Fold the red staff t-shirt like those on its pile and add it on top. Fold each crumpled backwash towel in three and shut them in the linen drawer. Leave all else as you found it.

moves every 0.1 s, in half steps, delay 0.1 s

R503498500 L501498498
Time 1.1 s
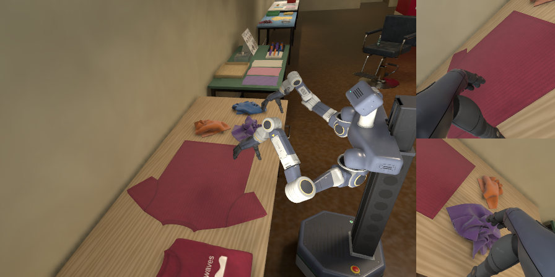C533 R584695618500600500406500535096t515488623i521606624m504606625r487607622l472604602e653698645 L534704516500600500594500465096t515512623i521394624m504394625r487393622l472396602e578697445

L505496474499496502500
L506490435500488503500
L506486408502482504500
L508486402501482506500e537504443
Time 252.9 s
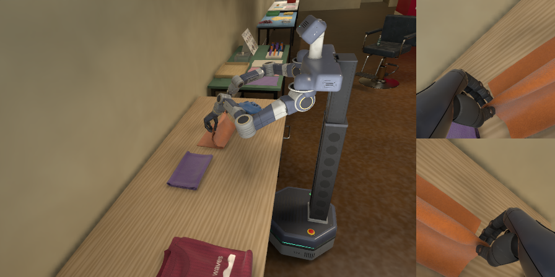C533 R511715668510599496407510535005t517536624i520555626m504555625r488548621l472550609e596658707 L489715609510599497593490465004t517465624i522445625m504446625r487452622l473450610e533665525

R470526510498502496500 L470524510498502496500
R471526509498502496500 L470526510
R472526511500500497500 L470526510500500497500
R474528511500500497500 L473528510500500497500
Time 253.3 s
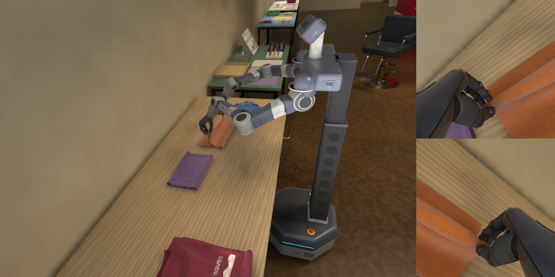C533 R504721671513599495408514536005t517535624i521555626m504555625r488548621l472550609e591661704 L481721612513599495592486465004t517465624i522445625m504446624r487452622l473450610e532666531

R477530510500500497500 L476530509500500497500
R478530509500500497500e477506480 L477532508498500496500
R478530509498500496500 L477532508
R480534507 L481534508500500497500
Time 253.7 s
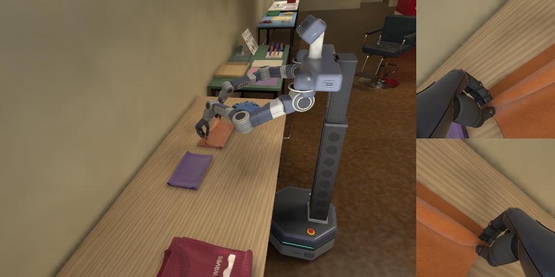C533 R498728673516599494408517535005t517535624i521554626m504555625r488548621l472550609e587663700 L475728614516599494592483465004t517465625i522446625m504446624r487452622l473450610e532667538

R486538505500502497500 L485536506498500496500
R489538504498502496500 L488538503
R489534504 L490536503498500499500e502504534
R494522501 L494522501
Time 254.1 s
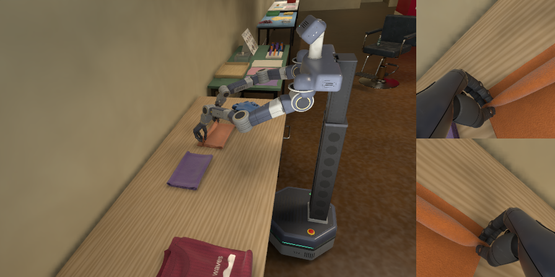C533 R495737674519598492409520536004t517535624i521554626m504555625r488548621l472550609e584666695 L472737616519598493591480465004t517465625i522446625m504446624r487452622l473450610e532670545

R500506500501500498500 L498504499500500500500
hold
hold
hold
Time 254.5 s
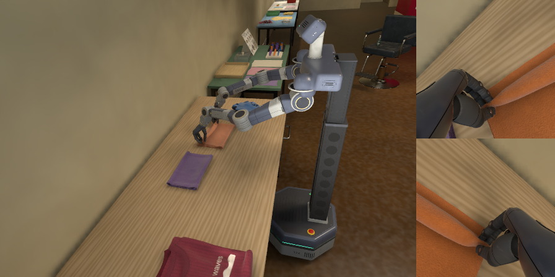C533 R494739674520598493409521536004t517535624i521555626m504555625r488548621l472550609e582667693 L471739616519598493591480465004t517465625i522446625m504446624r487452622l473450610e533670548

hold
R500500500t500517494i499491496m500497498r499502501l500502500 L499498502t500483494i499508497m501502499r500498500l499498500
R496498502t499504498i500502499m500506500r499512501l498509501 L496498502t499496498i499497500m500493501r499488501l497489501
R495498504t498489500i500515500m500514500r499522501l499520501 L496498502t499510500i499485501m500485501r499478500l498480501
R494498501t498484500i500518499m500518500r499526501l500522500 L494500501t499515500i500481500m500485500r500477500l500478500
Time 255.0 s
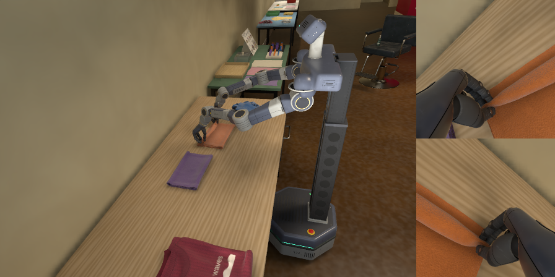C533 R493739675520598493409521536006t517536624i521556626m504556625r487551622l472553610e582667693 L470739616519598493591480465005t516465625i521445625m504445625r487449622l472447610e533669549

R494498501t498482500i500517499m500515500r501516499 L494498501t499518500i500482499m500485500
R494498501t499490500i500509499m500507500l501508499 L496498502t499510500i500491499m500492500l502492499
R494498501t500497500i500502500l501504499 L496498502t500503500i500498500l501496499
R496498502 L496498502
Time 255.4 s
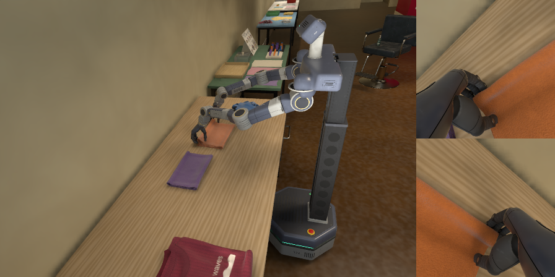C533 R492739676520598493409521536041t515519624i521575625m504575625r487574622l472574610e581667692 L469739617519598493591479465040t515481624i521425625m504427625r487426622l472425610e533669551

R496498502 L496498502t500499500
R494498501t500501500 L496498502
R494498501 L496498502
R496498502 L496498502
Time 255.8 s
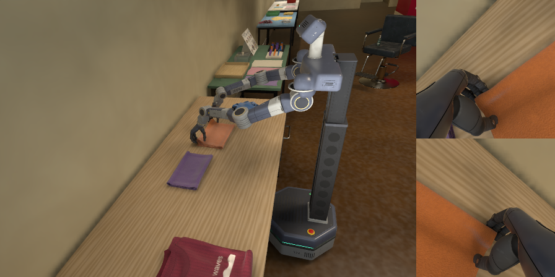C533 R490739676520598493409521536040t515519624i521574625m504574625r488575622l472576609e580667690 L467739618519598492591479465040t515481624i521426625m504426625r487426622l472423609e533669553

R499498502
L501498498
hold
hold
hold
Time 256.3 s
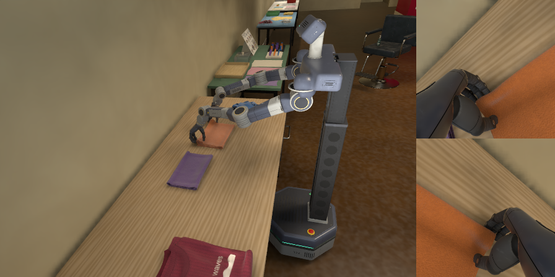C533 R489739677520598493409521536040t515519624i521574625m504574625r488575622l472576609e579667690 L466739618519598493591479465040t515481624i521426625m504426625r487426622l472423609e533668555

hold
L504498498
L505498496
L505498496
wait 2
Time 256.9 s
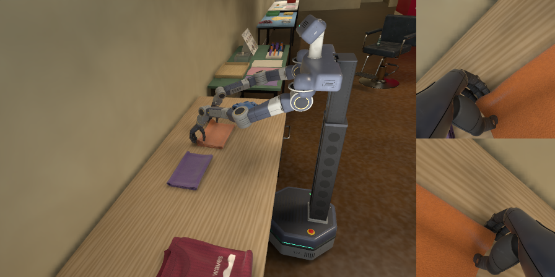C533 R489739677520598493409521536040t515519624i521574625m504574625r488575622l472576609e579667690 L466739618519598493591480465040t515481624i521426625m504426625r487426622l472423609e533668554

R501480498502500507500 L501480498502500504500
R501460498504500511500 L501460498504500511500
R501452498505500514500e509478522 L502452497505500514500
R505452496505500514500 L504452495506500512500
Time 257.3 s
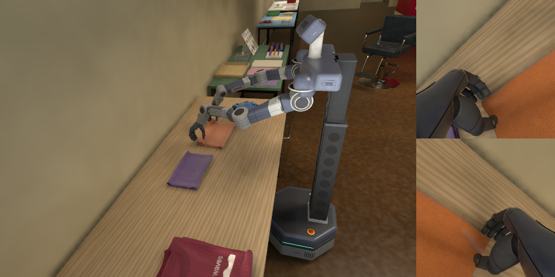C533 R489733677514599495408515536040t515519624i521574625m504574625r488575622l472576609e581666692 L466733618514599494592485464040t515481624i521426625m504426625r487426622l472423609e532668551

R522448494504500511500 L518448489504500511500e495486454
R540444493504500508500 L539444481503500510500e497484440
R552442491504500508500 L548442479504500508500e500488440
R554442491501500508500 L550442477504500508500e502488447
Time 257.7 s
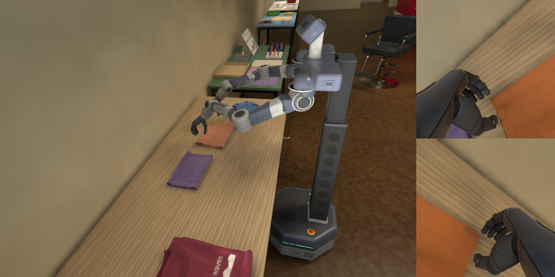C533 R494722676506600498407506537040t515520624i521574625m504574625r488575622l472576609e586661700 L471722615506600498593494464040t515481624i521426625m504426625r487426622l472423609e531665539

R554444491502500507500 L550442477502500507500
R549448491502500507500 L544446481502500507500
R529468494 L527468487
R510488497
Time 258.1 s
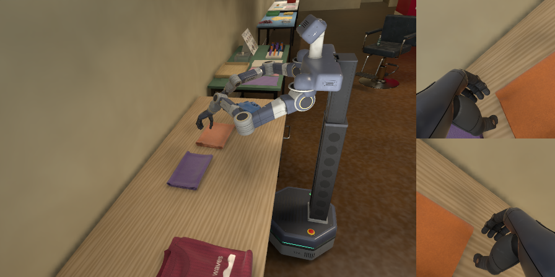C533 R504711674499600500407499537040t515520624i521574625m504574625r488575622l472576609e595657707 L480710611499600500593501464040t515481624i521426625m504426625r487426622l472423609e532663527

hold
L500500500
hold
hold
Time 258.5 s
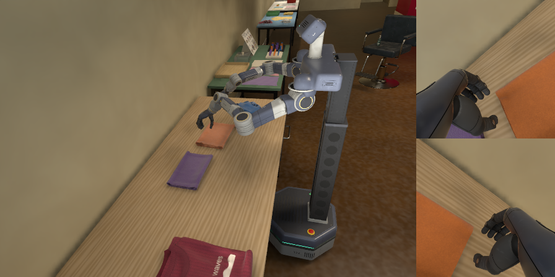C533 R504710674500600500407500537040t515520624i521574625m504574625r488575622l472576609e596656708 L480710611500600500593500464040t515481624i521426625m504426625r487426622l472423609e532662526

hold
R504498498
hold
hold
hold
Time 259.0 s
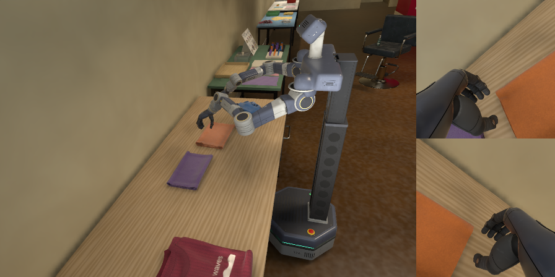C533 R505710674500600500407500537040t515520624i521574625m504574625r488575621l472576609e596656708 L480710611500600500593500464040t515481624i521426625m504426625r487426622l472423609e532662526

B500498500
B499491500
B498480500
B498470500
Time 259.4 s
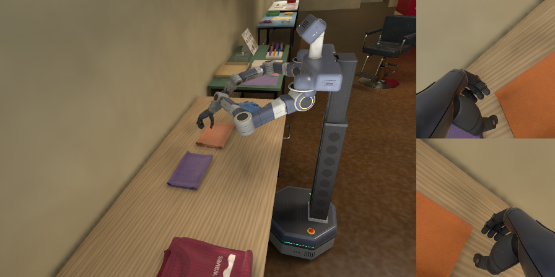C533 R505710675500600500407500537040t515520624i521574625m504574625r488575622l472576609e597656709 L481710612500600500593500464040t515481624i521426625m504426625r487426622l472423609e533662528

B497461500
B496453500
B496446500
B496442500
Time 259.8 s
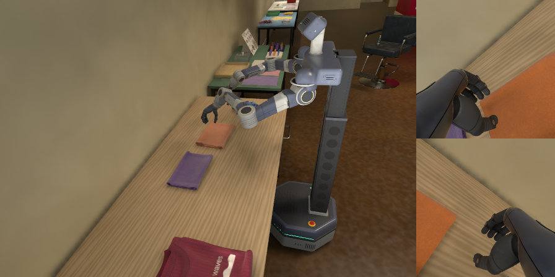C533 R513710693500600500407500537040t515520624i521574625m504574625r488575622l472576609e603656725 L488710630500600500593500464040t515481624i521426625m504426625r487426622l472423609e539662543

B495439500
B495437500
B495436501
B495437501
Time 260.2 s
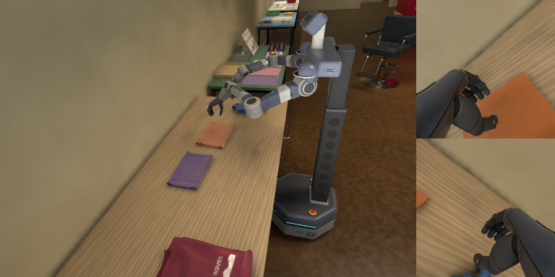C533 R522710718500600500407500537040t515520624i521574625m504574625r488575622l472576609e613656749 L498710656500600500593500464040t515481624i521426625m504426625r487426622l472423609e549662568

B495441500
B495446500
B496453500
B497460500
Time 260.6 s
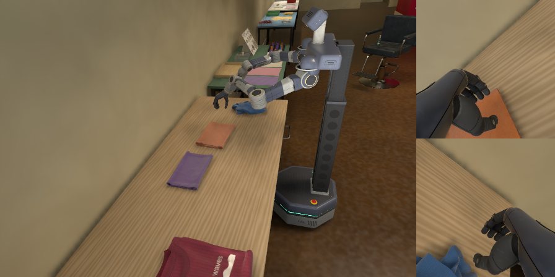C533 R532710743500600500407500537040t515520624i521574625m504574625r488575622l472576609e622656774 L508710680500600500593500464040t515481624i521426625m504426625r487426622l472423609e559662592

B498469500
B498478500
B499489500
hold
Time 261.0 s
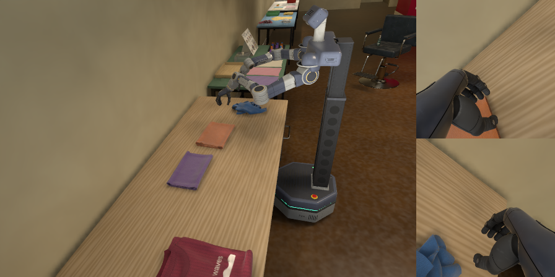C533 R537710754500600500407500537040t515520624i521574625m504574625r488575621l472576609e627656787 L512710691500600500593500464040t515481624i521426625m504426625r487426622l472423609e564662606

R500496493
hold
hold
hold
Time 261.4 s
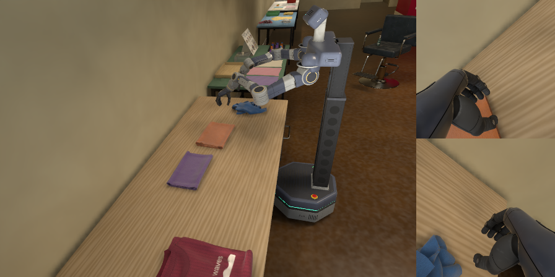C533 R536710753500600500407500536040t515520624i521574625m504574625r488575622l472576609e627656788 L512710690500600500593500464040t515481624i521426625m504426625r487426622l472423609e564662606

hold
hold
hold
hold
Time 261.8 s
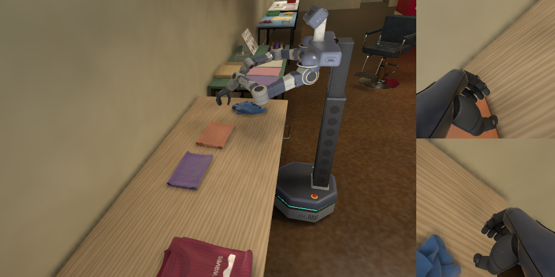C533 R536710754500600500407500537040t515520624i521574625m504574625r488575622l472576609e628656788 L512710691500600500593500464040t515481624i521426625m504426625r487426622l472423609e564662606

R537500487t500502500r500499500l500499500 L512496514500516500500t500504500i500497500m500496500r500496500l500496500
R572504476500498500500t501507499i500497500m500498500 L523494532500530500500
R586504474t500502500i500499500m500499500e544508521 L529492539500534500500t500503500i500497500
R586504474500496500500t500507499i500496500m500498500e544506518 L529490539502536501500
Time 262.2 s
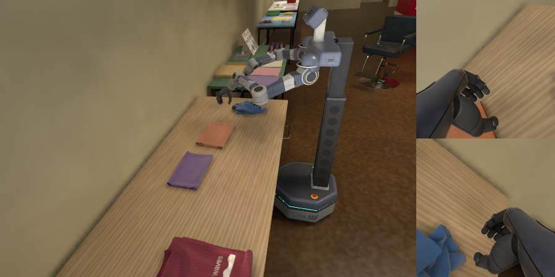C533 R546711750500600500407500536035t515523624i521573625m504573625r488574621l472576609e632658790 L515710695500600500587500451046t515484624i521423625m504423625r487423622l472420609e564662607

R585504473t499497500i500501500m500501500e541504515 L527492537502536501500
R581506471m500501500e538508513 L527494535500536500500
R581506471501498498500t500495501m500501500e536512509 L527494535501536498500
R581506471501496498500e536508509 L525494536501534498500
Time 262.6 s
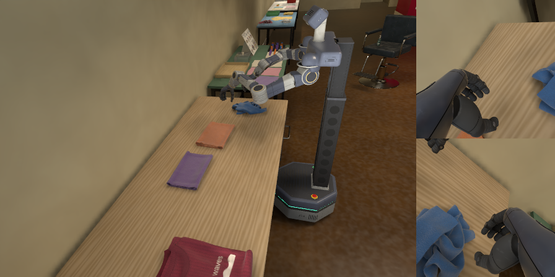C533 R564712744500600500406500534036t515522624i521573625m504574625r488574621l472576609e642659794 L520708704500600500571500429047t515484624i521423625m504422625r487422622l472419609e563662609

R567512473e526510505 L530498537500534500500
R550520473498498499500e516516499 L533500537500534500500
R543524472e508520496 L531502535500534500500
R541526471500498500500e505520496 L531504535502534501500
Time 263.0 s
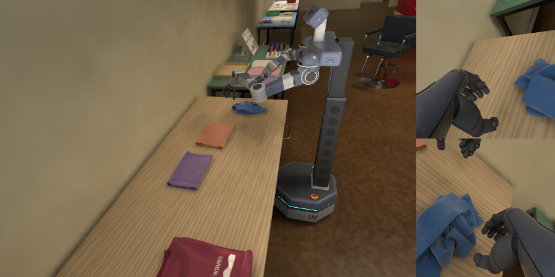C533 R578715739500600500405500532038t515520624i521573625m504574625r488574621l472576609e649662795 L527708712500600500550500413047t515484624i521423625m504422625r487422622l472419609e563662614

R541524471 L533504537503532500500
R543524472501498498500 L531504535501532498500
R543524472501498498500 L534502535500534500500
R543524472500498500500 L534502535500534500500e500500537
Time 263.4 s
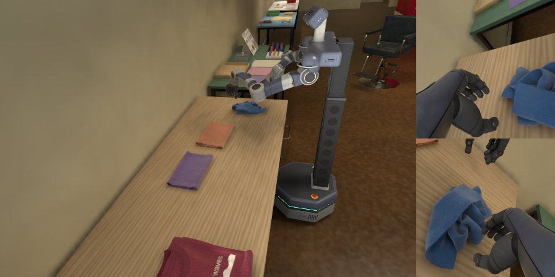C533 R587721733500600500405500531038t515520624i521573625m504574625r488574621l472576609e650667794 L533709720501600500526500403047t515484624i521423625m504422625r487422622l472419609e563664620

R543524472500498500500 L533504537500534500500e500498540
R540522473 L529504534502530501500
R526514482 L518500519502518501500
L508498503500506500500
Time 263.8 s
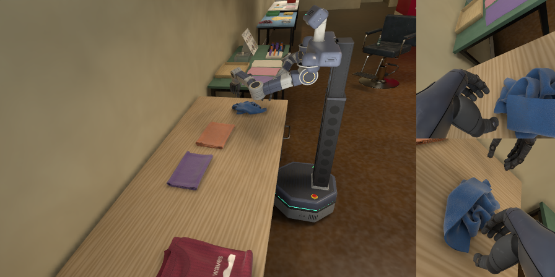C533 R595726727500600500405500530038t515520624i521573625m504574625r488574621l472576609e651672792 L540710728500600500503500400047t515484624i521423625m504422625r487422622l472419609e563664628

hold
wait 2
L501500498
R501500498
R498500499
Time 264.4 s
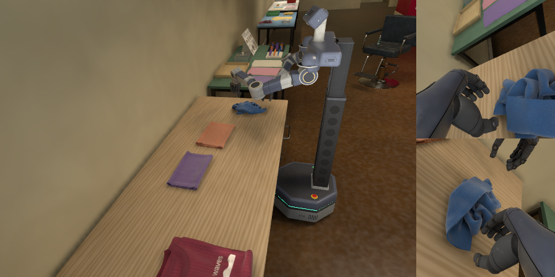C533 R596726727500600500405500530038t515520624i521573625m504574625r488574621l472576609e651673792 L540710728500600500502500400047t515484624i521423625m504422625r487422622l472419609e563664629

hold
hold
hold
L510516507497498500500t500498500i500501500r500504500l500505500
L517534518496496499500t500493500i500504500m500502500
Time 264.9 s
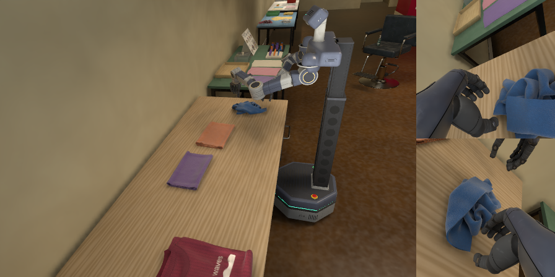C533 R595726727500600500405500530038t515520624i521573625m504574625r488574621l472576609e651673792 L540710728500600500502500400047t515484624i521423625m504422625r487422622l472419609e563664629

L519540522496494499500t500496500m500503500l500503500
L519540522497494500500t500495500m500502500l500501500
L519540522497494500500t501489498i500506499m500504499
L518540519496494499500t500498500i500502500m500501500e507506528
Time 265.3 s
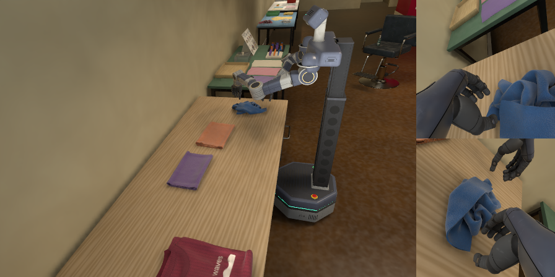C533 R595726727500600500405500530038t515520624i521573625m504574625r488574621l472576609e651673792 L543718733501600497505497400039t515479624i521426625m504424625r487426622l472424609e564667634

L512532511497496500500t500503500i500499500m500502500
L505524504i500498501
R502500497 L503522500
L504524498
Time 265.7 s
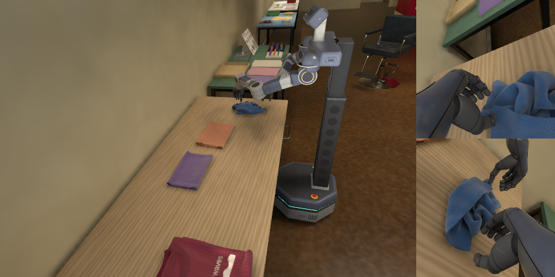C533 R595726727500600500405500530038t515520624i521573625m504574625r488574621l472576609e651672792 L546726736501600495508495400036t515478624i521427625m504426625r487426622l472424609e565669638

L504524498
L503520500
L503512500
hold
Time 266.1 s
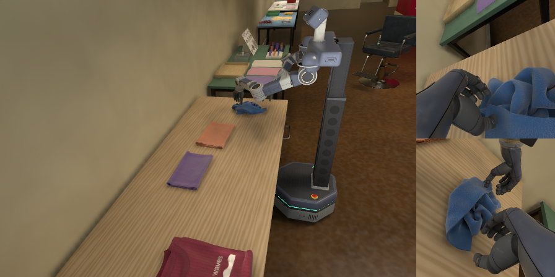C533 R595726727500600500405500530038t515520624i521573625m504574625r488574621l472576609e651673792 L546731736501600495508495400037t515479624i521427626m504427625r487426622l472424609e567671638

hold
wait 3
L500498497
hold
hold
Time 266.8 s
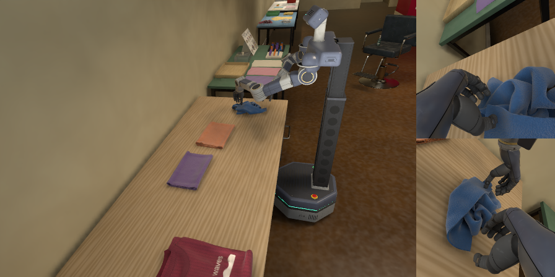C533 R595726727500600500405500530038t515520624i521573625m504574625r488574621l472576609e651673792 L546732736501600495508495400037t515479624i521427626m504427625r487426622l472424609e567672639

hold
L501498496t500492500i500507499m500508500r500509500l500509500
L502498494t500489500m500511500r500511500l500511500
L502498491i500507499r500506499l501505500
L503500490t500497500i500505500r500505499l501504500
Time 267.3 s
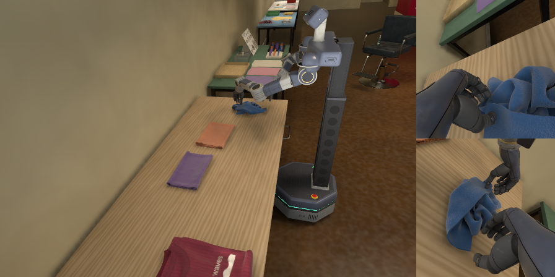C533 R595726727500600500405500530038t515520624i521573625m504574625r488574621l472576609e651673792 L546732736501600495508495400023t515472624i521433625m504435625r487435622l472433609e567672638

L502500491t500498500
L502498491t500497499i500501500m500501500r500506500l500506500
L503498492t501489497i500504499m500503499l500506500
L503500492t501483494i499508497m500506498r500504500
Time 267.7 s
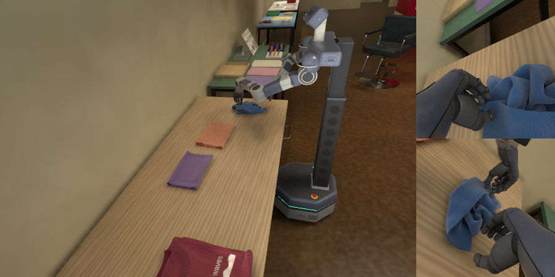C533 R595726727500600500405500530038t515520624i521573625m504574625r488574621l472576609e651673792 L546732734501600495508495400016t515468624i521437625m504438625r487439621l473436609e567672636

hold
Lt501493498i500504499r500502500l500502500
Lt500499500i500501500
Lt500502501i500500501m500499501
Lt500503501r500502500l500502500
Lt500504501i500499500r500501500l500501500
L502496497497500500500t499509502i500495500m500494501r500495501l499495501
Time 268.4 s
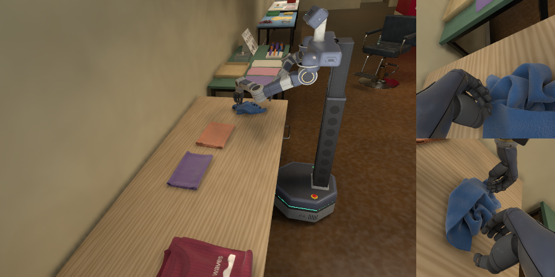C533 R595726727500600500405500530038t515520624i521573625m504574625r488574621l472576609e651673792 L546732734501600495508495400001t516458621i521441624m504443624r487443621l472441609e567672636

L501496496493500500500t499517503i500488501m500487501r501490500l499490501
L501496496491500498500t499520503i500485501m500484501r501486500l500486500
L502496497493500500500
L502498497493500500500r500490500l501491499
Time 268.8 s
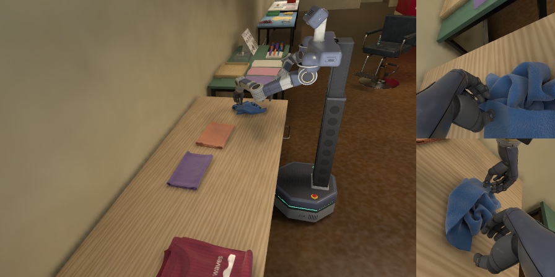C533 R595726727500600500405500530038t515520624i521573625m504574625r488574621l472576609e651673792 L546732733502600491508491401027t515473624i521431625m504431625r488435622l472433610e566671638

L501498496492500501500m500498500l500493499
L502498497490500500500
L501500498488500499500
L501500498486500499500r500499500
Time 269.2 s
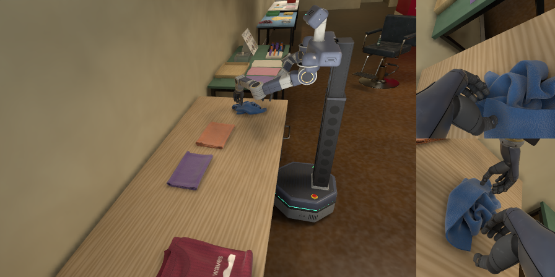C533 R595726727500600500405500530038t515520624i521573625m504574625r488574621l472576609e651673792 L546731733502599484508484402041t515481625i521425625m504425625r488425622l472423609e566669641

L504500498488500499500
L502498497493500500500
hold
hold
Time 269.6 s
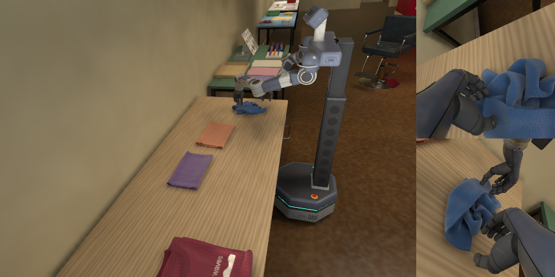C533 R595726727500600500405500530038t515520624i521573625m504574625r488574621l472576609e651673792 L546732732502597476508476403041t515481625i521425625m504425625r488424622l472422609e567667645

hold
hold
L503500500
hold
hold
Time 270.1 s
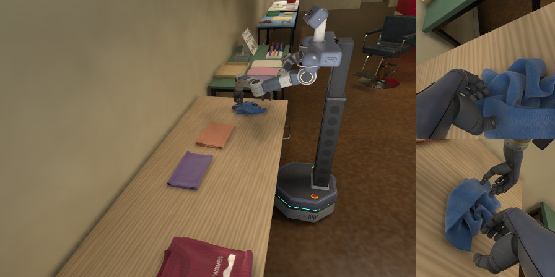C533 R595726727500600500405500530038t515520624i521573625m504574625r488574621l472576609e651673792 L546732732502597476508475403041t515481625i521425625m504425625r488424622l472422609e567667646

hold
L505502496
L507506498e500498500
hold
hold
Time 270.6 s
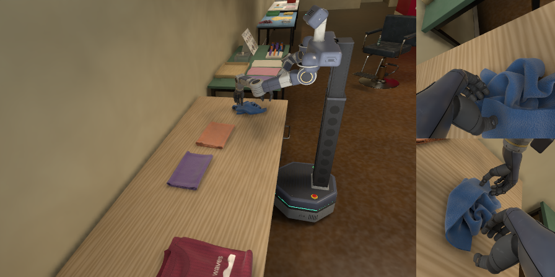C533 R595726727500600500405500530038t515520624i521573625m504574625r488574621l472576609e651673792 L547733732502597476508475403041t515481625i521425625m504425625r488424622l472422609e567667645

hold
L504498495t500494500i500504500m500504500r500504500l501506500
L503498492m500505500r500505500
L503500490i500504500m500505500r500505500
L502500491t501496499i500501500m500501500r500506500l500505500
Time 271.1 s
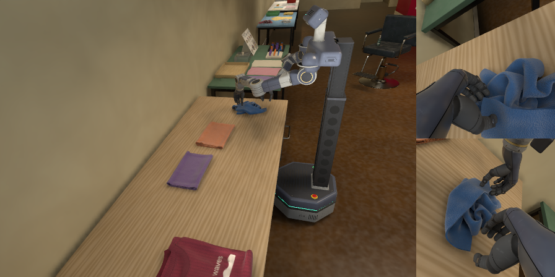C533 R595726727500600500405500530038t515520624i521573625m504574625r488574621l472576609e651673792 L547733732502597476508476403034t515477625i521428625m504428625r488427622l473426609e567666645

L502498491t501489497i500505499m500503499r500506500l500505500
L502498491t501483496i500508499m500504499
L502498491t501488497i500507499
L503498492t500495499i500503500r500502500l500502500
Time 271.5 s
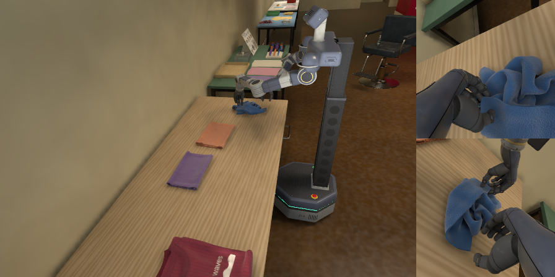C533 R595726727500600500405500530038t515520624i521573625m504574625r488574621l472576609e651673792 L547733731502597476508476403019t516467623i521433624m504432625r488434622l473432609e566667643

Lt500502501m500501500r500503500l500503500
Lt499504502i500499501
Lt500505502r500503500l500503500
Lt500504501
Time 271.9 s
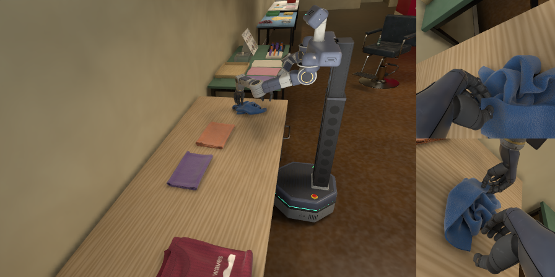C533 R595726727500600500405500530038t515520624i521573625m504574625r488574621l472576609e651673792 L547733730502597476508476403014t515464623i521436625m504434624r488437622l473435609e566667643

Lt500503501m500501501r500502500l500502500
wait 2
L501498496509500502500r500501500l500501500
L502496494519500502500m500501500
L500496493522500501500
